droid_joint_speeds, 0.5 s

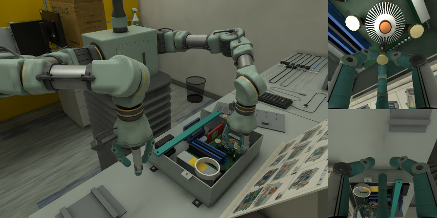R joints 115 51 -109 101 -109 106 42, 491 -303 187, 0 0 -100, -87 49 0, 32, tips 0 -24 147, 21 12 147, -21 12 147. L joints 99 11 -111 69 -100 90 109, 589 59 79, -1 0 -100, 14 99 0, 18, tips 0 17 146, 15 -8 146, -14 -8 146. Torso joints 312. Base. Camera 833 -525 587, -62 59 -51, 70 72 -2

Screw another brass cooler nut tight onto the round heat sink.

[0.00, 0.00, 0.00, 0.00, 0.00, 0.00, 0.00, 0.77, 0.000, 0.000, 0.000, 0.000, 0.000, 0.000, 0.000, 0.000, 0.000, -0.02, 0.01, 0.00, 0.01, -0.01, -0.02, 0.02, 0.98, 0.000, 0.000, 0.000, 0.000, 0.000, 0.000, 0.000, 0.000, 0.000, 0.000, 0.000, 0.000, 0.000]
